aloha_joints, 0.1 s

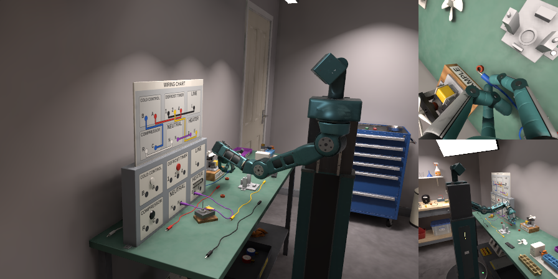R joints 106 54 55 -65 -82 -113, -249 -536 934, -50 -1 -87, 87 0 -50, 20, tips 0 30 106, 10 6 151, -12 7 152. Torso joints 588. Base. Camera 1464 16 1504, -91 -36 -21, -37 93 3
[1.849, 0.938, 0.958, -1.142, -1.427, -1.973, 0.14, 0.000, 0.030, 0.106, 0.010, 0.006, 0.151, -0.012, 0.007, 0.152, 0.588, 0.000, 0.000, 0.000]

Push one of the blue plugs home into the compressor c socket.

[1.849, 0.937, 0.969, -1.141, -1.432, -1.984, 0.04, 0.000, 0.029, 0.106, 0.003, 0.003, 0.148, -0.004, 0.004, 0.149, 0.588, 0.000, 0.000, 0.000]
